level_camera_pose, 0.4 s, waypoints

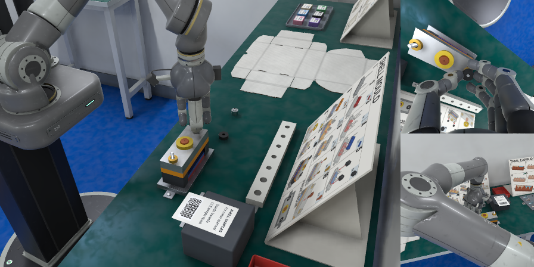R -37 555 764, 0 100 8, -8 -8 99, 21, tips 0 -21 174, 30 8 173, 0 23 179, -30 9 173. Camera 670, -3 61 79, 100 5 0
R491639441500600508492492599021t500500500i500500500m500500500r500500500

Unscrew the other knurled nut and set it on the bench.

R491639442496600507449492586007t500506498i500506503m500489497r500506503
